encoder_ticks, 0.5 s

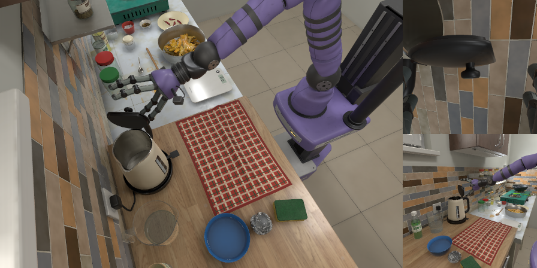R joints 33 18 32 104 -15 -13 5, 737 -42 295, 96 6 -29, 29 0 96, 126, tips 19 -74 147, 18 74 147, -18 74 147, -18 -74 146. Torso joints 515. Camera 686 411 825, -15 -47 -87, -92 38 -4
2426,2251,2407,3237,1876,1903,2108,126,19,-74,147,18,74,147,-18,74,147,-18,-74,146,515

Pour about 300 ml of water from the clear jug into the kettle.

2599,2173,2556,3325,1736,1896,2219,126,19,-74,147,18,74,147,-18,73,147,-18,-74,146,515
